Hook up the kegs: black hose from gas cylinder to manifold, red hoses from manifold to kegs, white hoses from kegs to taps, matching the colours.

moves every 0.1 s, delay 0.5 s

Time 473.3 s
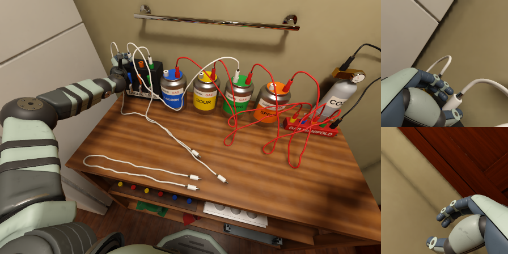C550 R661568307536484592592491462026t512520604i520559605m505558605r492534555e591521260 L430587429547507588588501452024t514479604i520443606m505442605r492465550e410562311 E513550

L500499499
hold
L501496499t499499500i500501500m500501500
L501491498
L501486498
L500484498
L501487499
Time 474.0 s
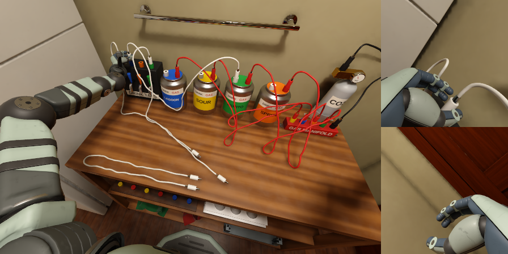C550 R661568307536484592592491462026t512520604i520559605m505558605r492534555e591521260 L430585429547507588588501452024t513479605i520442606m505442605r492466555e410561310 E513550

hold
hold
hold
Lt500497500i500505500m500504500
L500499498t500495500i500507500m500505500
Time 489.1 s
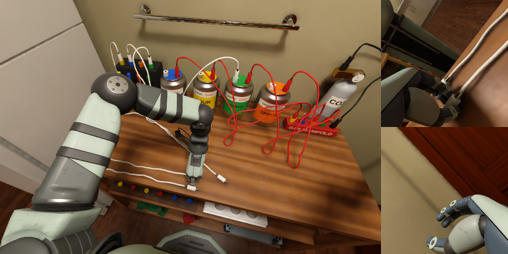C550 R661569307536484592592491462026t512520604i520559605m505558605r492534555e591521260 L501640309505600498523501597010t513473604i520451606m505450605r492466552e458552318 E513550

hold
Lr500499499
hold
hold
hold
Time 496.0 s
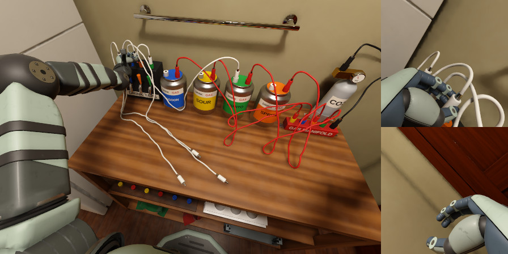C550 R661569307536484592592491462026t512520604i520559605m505558605r492534555e591521260 L439583422552512585586496448010t512474604i521452606m506450604r492464547e427538310 E513550

hold
hold
hold
hold
hold
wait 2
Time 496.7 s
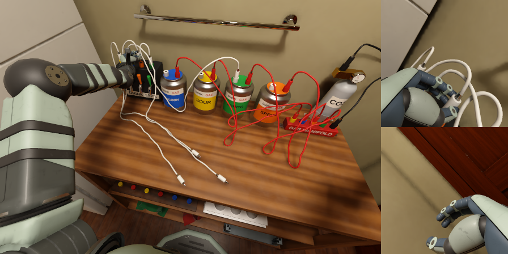C550 R661568307536484592592491462026t512520604i520559605m505558605r492534555e591521260 L441584426551512585586496449010t512474604i522453606m505451605r492464547e430542313 E513550

L500499499495500500500
L500500499491500500500
L501500499493500500500
L501502499
L500504500499500501500
L500504500
L500502499
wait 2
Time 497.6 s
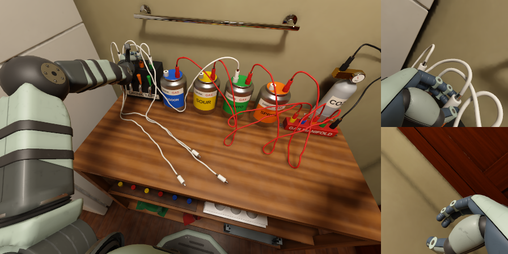C550 R661568307536484592592491462026t512520604i520559605m505558605r492534555e591521260 L441585426552519584586491449010t512474604i522453606m505451605r492464547e430540312 E513550

hold
L500502499t503475490i495515494m499512495
L500504499499500499500t503474489
L500505499m499512494
L500506499499500500500t503473489m499513494
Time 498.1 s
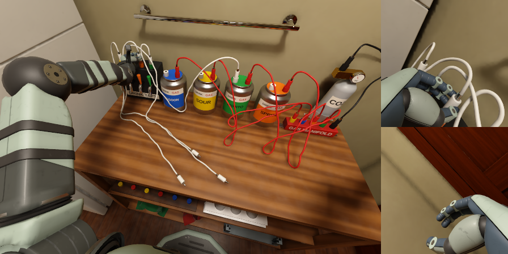C550 R661568307536484592592491462026t512520604i520559605m505558605r492534555e591521260 L441586426551520584586492449010t512474604i522453606m506451605r492464547e430541313 E513550

L500507500
L500508500
L499509500
L499509499
hold
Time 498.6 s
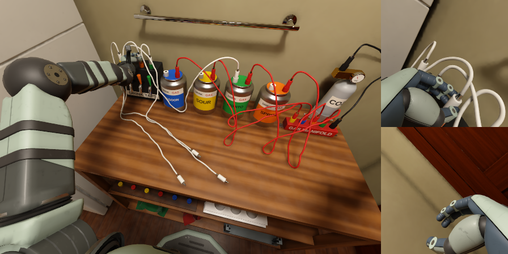C550 R661568307536484592592491462026t512520604i520559605m505558605r492534555e591521261 L441586426551520584586491449009t512474604i524453606m506451605r492464547e430541313 E513550

L500508500
hold
hold
L500502499
L500498499i493515494
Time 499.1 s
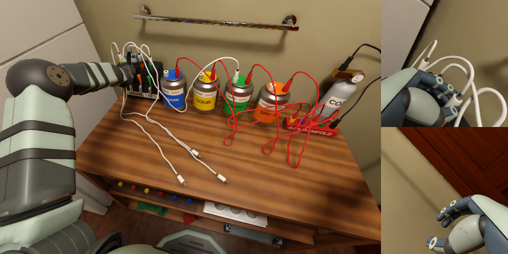C550 R661569307536484592592491462026t512520604i520559605m505558605r492534555e591521261 L441588427551519584586491449009t513474604i524453606m507451605r492464547e430542314 E513550

Lt501480493i494510496m498508496r500500502
Lt501494498i496499499m499499499r500501504
L500499499t500503500i499491500m500493500r500501506
Lt500505500i500490499m500492500r500500505
Lt500506501i500491499m499493500r500501505
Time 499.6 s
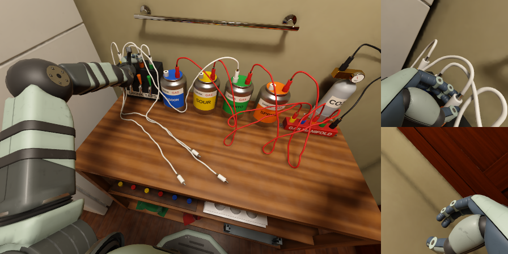C550 R661569307536484592592491462026t512520604i520559605m505558605r492534555e591521261 L441588427551520584586491449009t513474604i524453606m507451605r492464547e430542314 E513550

Lt500505500i499496499m499496500
Lt500504500i499499500m499496500
L499499499501500500500
L499498499504500500500
L499497499508500501500m499497501
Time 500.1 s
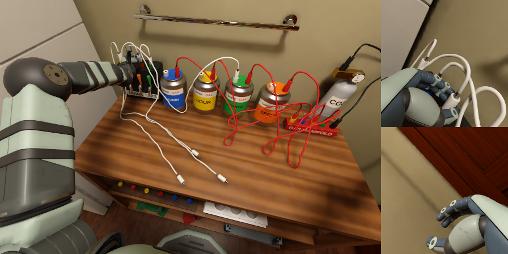C550 R661568307536484592592491462026t512520604i520559605m505558605r492534555e591521260 L441587426551521583586491449019t512477604i521445605m507445605r492465553e430541313 E513550

L500496499510501501500m499497501
L500496500510501501500t501500501
L500497500507501501500m500497501
hold
Lt501499500
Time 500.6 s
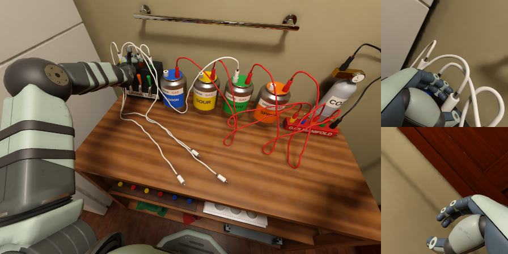C550 R661568307536484592592491462026t512520604i520559605m505558605r492534555e591521260 L441587426551518584586493449025t512481604i520442605m505443604r492466555e430541313 E513550

Lm501497501
L499497500t500498500i500501500m501499501
L499492500m501500500
L499487500m501500500
L498484499
L498485499m501499500
L499490499
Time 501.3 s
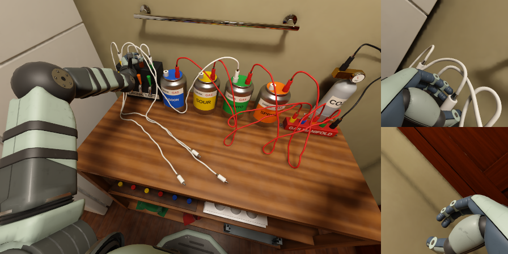C550 R661568307536484592592491462026t512520604i520559605m505558605r492534555e591521260 L442586426552509585586500448024t513480605i520442605m504442605r492466555e430544314 E513550

Lm500501500
Lt501500499
Lt501497500i500501500m500502500
Lt501495500i500505500m500505500
L500499498m500506500
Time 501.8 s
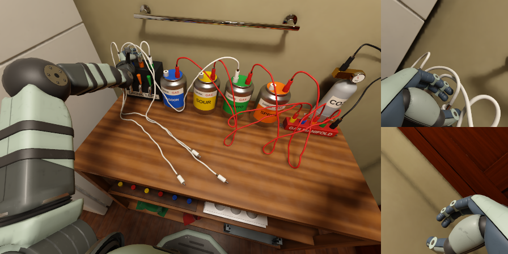C550 R661568307536484592592491462026t512520604i520559605m505558605r492534555e591521260 L441580426552509585585500448022t512478605i520443605m505443606r492466555e429541312 E513550

Lt500495500i500505500m500506500
Lt500495500i500505500m500506500
Lt500495500i500505500m500506500
Lt501495500i500505500m500506500
Lt501495500i500505500
Lt501494500i500505500m500501499
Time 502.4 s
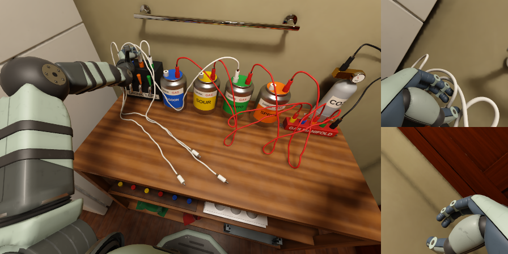C550 R661568307536484592592491462026t512520604i520559605m505558605r492534555e591521260 L441580426552509585585500448014t512474605i520447605m506447606r492466555e429540312 E513550

L501500499t501493500i500506500
L502501499t501497499i499507498
L502504499t501495498i499505498m499504498
L501508499t501486495i497507497m499507497r500500499
L500511499t502481493i497509497m499509496r500500497
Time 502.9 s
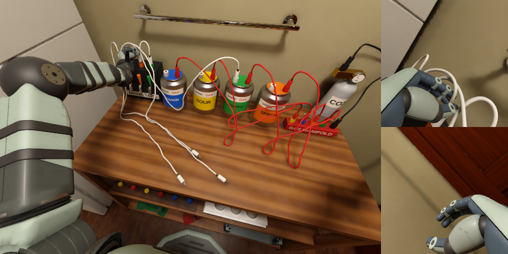C550 R661568307536484592592491462026t512520604i520559605m505558605r492534555e591521260 L441580426552509585585500448003t512469605i520453606m506453607r492466555e429540312 E513550

L500513499t502477491i496511496m499512495
L499516500t502475490i496513495m499513494
L499519500t502474488i496513494m498514493r500500498
L499522500t502472487i496514494m497515492r500500498
L499524500r500500498
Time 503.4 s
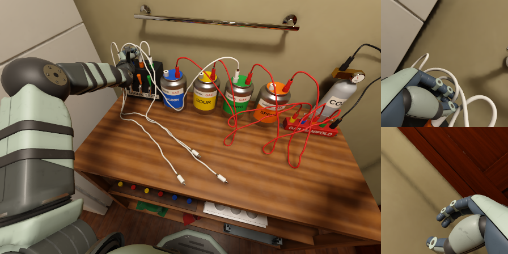C550 R661568307536484592592491462026t512520604i520559605m505558605r492534555e591521261 L441580426552508585585500448001t513468605i521455606m506452606r492466555e429541313 E513550

L498526500i492513494r500500498
L498528500i491515494r500500498e505509505
L497530500r500500498
L497529499r500499498
L497529499
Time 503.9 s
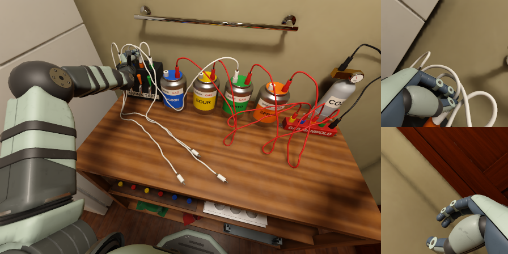C549 R661569308536484592592491462026t512520604i520559605m505558605r492534555e591521262 L441582427552506585585501448000t516464605i525455606m506452607r492466551e430543315 E513550

hold
hold
L497528499r499499499
L497522499
L497515499
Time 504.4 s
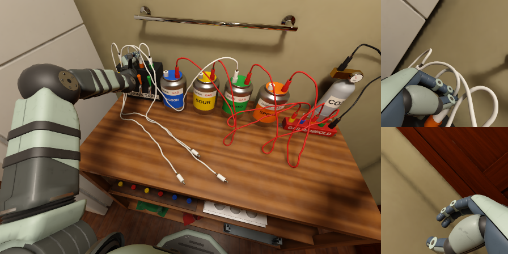C549 R661569308536484592592491462026t512520604i520559605m505558605r492534555e591522262 L441584428552504585585502448000t520461604i522453607m509451607r492466549e431545317 E513550

L498509499
L498502499
L498496499
L498491499t497477488i495517493
L499490498t497486493i497510495m496510494r501500502
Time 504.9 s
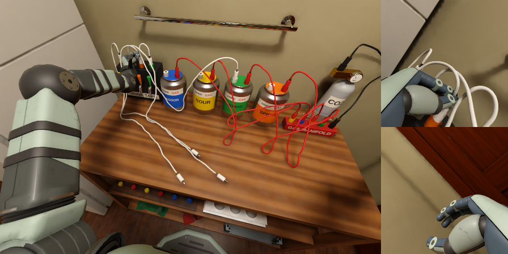C549 R661569308536484592592491462026t512520604i520559605m505558605r492534555e591522262 L441584428552505585585502448000t520461604i522452607m509451607r491464547e431545317 E513550

L499489498t495504499i498498499m497497498r501502505
Lt494517500i498488499m498490499r501502506
Lt496519500i500486499m500488499r500501507
Lt499516499i500488499m500490500
L500502499t500512499i500495500m500496500
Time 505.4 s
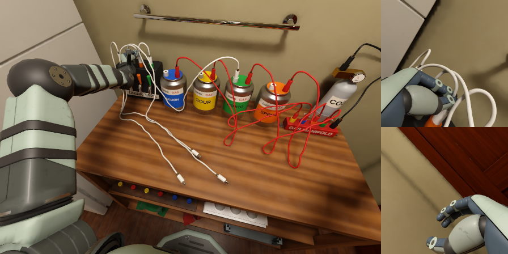C550 R661568307536484592592491462026t512520604i520559605m505558605r492534555e591521260 L442583426552510585585500448000t518461605i522453607m508453606r491464547e430542313 E513550

Lt500508499i500499500
L501501499t501505500
L500500497i500501500
L497499492t501500501
L493500487t501498501
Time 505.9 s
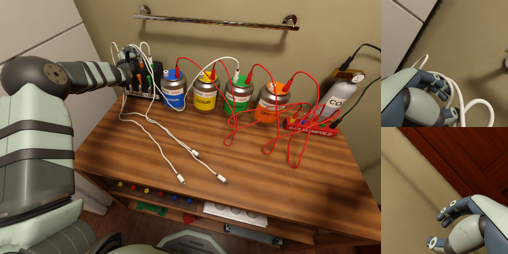C550 R661568307536484592592491462026t512520604i520559605m505558605r492534555e591521260 L441579426552508585585500448024t512478604i520442605m506442605r492466555e430540313 E513550

L488501481t501497501
L485503476t501497500
L483505472t500497500
L482507471t500497500
L484507474
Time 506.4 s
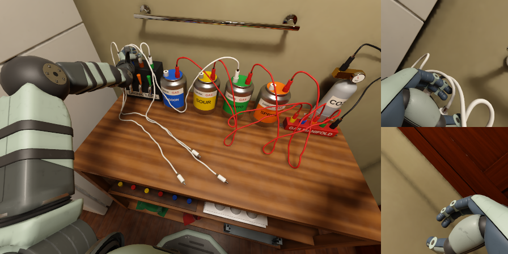C550 R661568307536484592592491462026t512520604i520559605m505558605r492534555e591521260 L441580425552509585585500448032t512486604i520441605m505441605r492466556e429540312 E513550

L488505480
L494502489
hold
hold
hold
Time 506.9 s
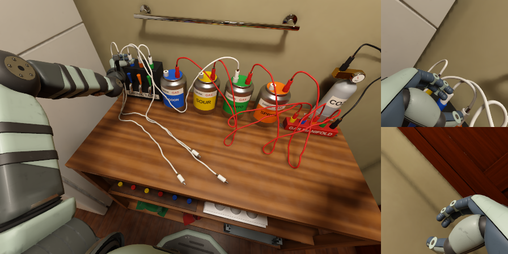C550 R661568307536484592592491462026t512520604i520559605m505558605r492534555e591521260 L434582413552509585585500448027t513481604i520441605m505441605r492466556e422534306 E513550

R493503498496500501500 L498499496497501502500e504495498
R486508498492500501500 L496498492493501504500
R478512498488499502500 L493496488489502507500
R473515498485499503500 L492495485487503509500
R469516498483499503500 L490495483485504510500
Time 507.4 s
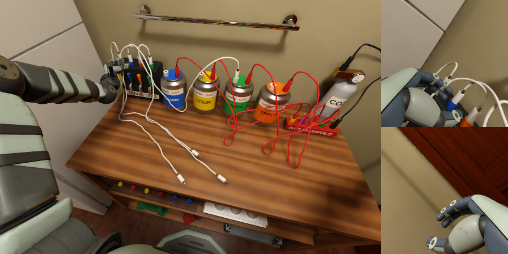C550 R661568307536484592592491462026t512520604i520559605m505558605r492534555e591521260 L431584408552509585585500448026t513480604i520441605m505441605r492466556e419532303 E513550

R467518498482499502500 L489496482484504511500
R467519498481498502500e473493509 L489496481483503511500
R468519499481498503500 L489496481483503511500
R468519499481498503500 L488495479483503511500
R468519499481497502500 L486496477483503510500
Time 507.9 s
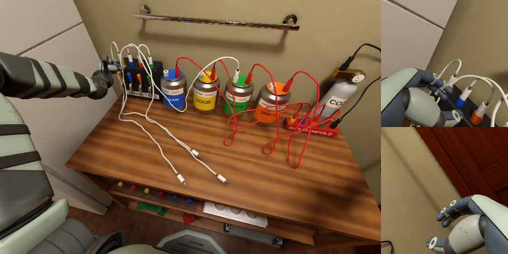C550 R651575307536503593593487465026t512520604i520559605m505558605r492534555e585518262 L428583403553528580583500445026t513480604i520441605m505441605r492466556e420526298 E513550

R470518499482496502500 L484496474483502509500
R471518500482495502500 L482496472482502510500
R471517500482495501500 L480496469481501510500
R472517499482494501500 L479497468482501509500
R472517500482494501500 L477498466481500508500
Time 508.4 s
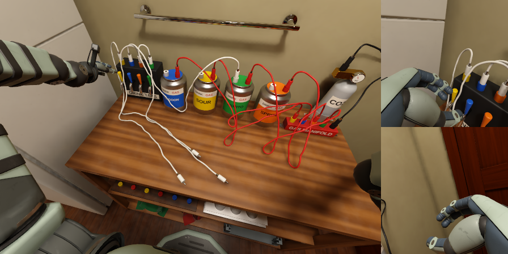C550 R634586307532536588595481474026t512520604i520559605m505558605r492534555e572514265 L421582393549560563580499440026t513480604i520441605m505441605r492466556e423516289 E513550

R473516500482493501500 L477498465481500507500
R474516500482493501500 L478497463481499507500
R474516500482492500500 L478498460481499507500
R474516500483492500500 L478498457481498506500
R475516500483493501500 L478498456481498505500
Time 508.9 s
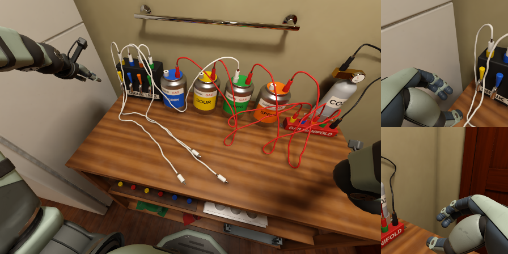C550 R618596307523564574597477490026t512520604i520559605m505558605r492534555e563511264 L410582377538584538579492439026t513480604i520441605m505441605r492466556e428509280 E513550

R477515500484494501500 L478499453481497505500
R480513500486494500500 L479499451480496504500
R484510500489495500500 L481499449480495503500
R489507500492497501500 L483500448481494502500
R494504499 L487500446481493500500
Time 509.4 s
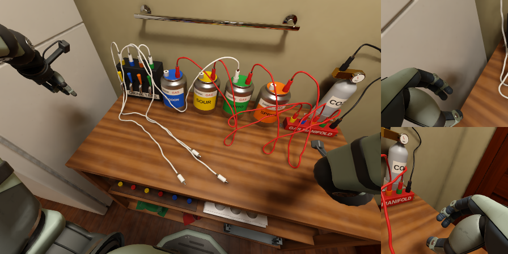C550 R604605307515584552597477510026t512520604i520559605m505558605r492534555e556509263 L398581355527596507582481446026t513480604i520441605m505441605r492466556e434505276 E513550

R499501499499499500500 L491500446482492499500
L494500445482491498500
L497501444483490497500
L502500445484489495500
L507501446485488494500
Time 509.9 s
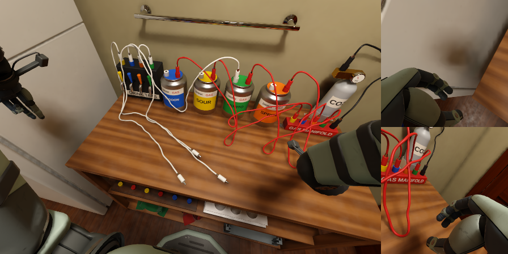C550 R595611307510593534596481522026t512520604i520559605m505558605r492534555e552509263 L387581328523594476587469462026t513480604i520441605m505441605r492466556e441503274 E513550

L512501448487487492500
L517501450489486491500
L518500456491487491500
L517500463492489492500
L513501471494492494500e506503507
